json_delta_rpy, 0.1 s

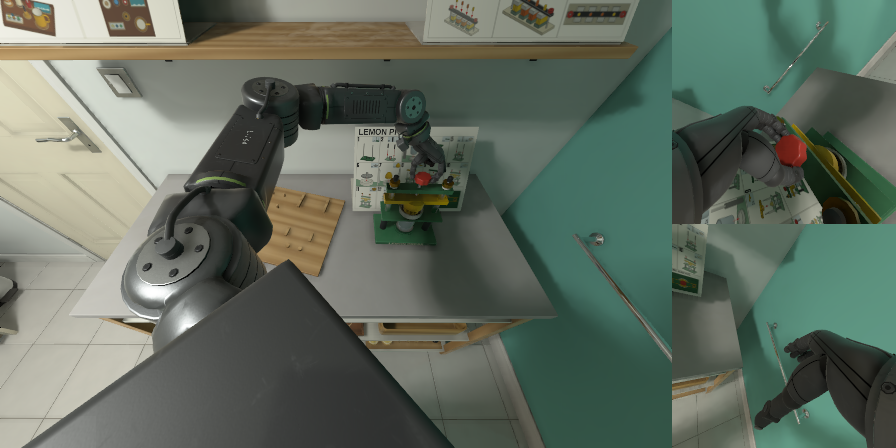R 520 -229 406, 0 0 -100, 100 0 0, 81, tips 13 -10 103, 18 89 104, 3 90 105, -11 90 102, -24 88 86. L 611 256 251, -1 2 -100, -61 79 2, 40, tips 13 -12 104, 20 -66 105, 5 -65 105, -9 -35 48, -18 -35 43. Base. Head 48 52. Camera 105 56 663, 41 46 -79, 74 -67 0

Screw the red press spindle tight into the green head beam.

{"left": {"position": {"x": -0.4, "y": -0.1, "z": 0.5}, "rotation": {"roll": -0.1, "pitch": -0.2, "yaw": 10.1}, "grip": 0.55, "thumb": {"thumb_x": -0.5, "thumb_y": 2.7, "thumb_z": 0.0}, "index": {"index_x": -0.9, "index_y": -2.0, "index_z": 0.3}, "middle": {"middle_x": 0.0, "middle_y": -0.9, "middle_z": 0.0}}}
